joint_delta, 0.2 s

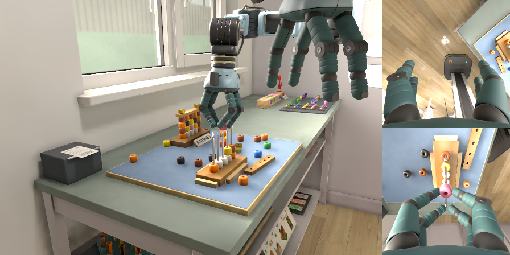R joints 99 50 -103 113 -90 75 108, 456 -153 155, 10 10 -99, -70 71 0, 17, tips 19 -17 131, 19 16 131, -19 10 128, -19 -9 128. L joints 113 49 -96 106 -72 97 -33, 446 185 289, 0 0 -100, 0 -100 0, 112, tips 19 66 131, 19 -66 131, -19 -66 131, -19 66 131. Torso joints 641. Base. Camera 684 526 337, -21 -94 -26, -97 23 -4

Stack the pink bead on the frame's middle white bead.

R484497490497482483503485t500505498i500491497m500500500r500500500 B500500500
